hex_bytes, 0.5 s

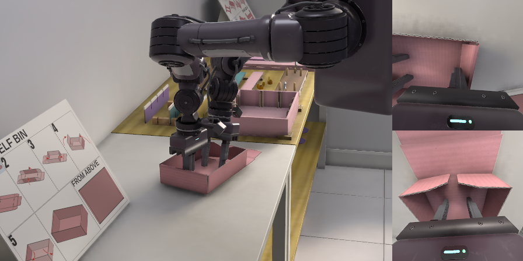R 20 732 1647, -16 95 -25, 85 0 -52, 44. L -45 719 1542, -4 100 -7, -53 -8 -85, 0. Base. Camera 750, -1 36 93, 100 4 0

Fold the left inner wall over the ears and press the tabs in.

7F98008018008008009A180083C79C8E37F8803FD5800800803
